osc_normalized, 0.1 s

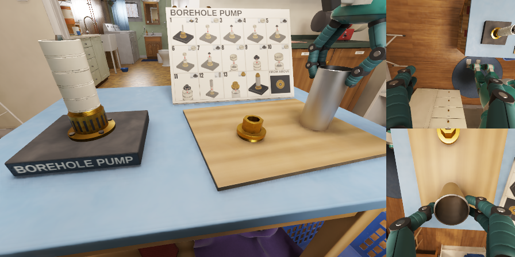R 488 -339 129, 0 0 -100, 99 13 0, 52, tips 0 -34 145, 12 35 146, -12 35 146. L 342 508 492, 0 0 -100, 0 -100 0, 126, tips 0 75 145, 12 -74 147, -12 -74 147. Base. Head -8 31. Camera 190 -12 207, 85 -11 -52, -13 -99 0

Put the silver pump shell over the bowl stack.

[0.000, 0.103, 0.081, 0.000, 0.000, 0.000, 0.42, 0.000, 0.000, 0.000, 0.000, 0.000, 0.000, 0.000, 0.000, 0.000, 0.000, 0.000, 0.000, 0.000, 0.000, 0.000, -1.00, 0.000, 0.000, 0.000, 0.000, 0.000, 0.000, 0.000, 0.000, 0.000, 0.000, 0.000, 0.000, 0.000, 0.000]
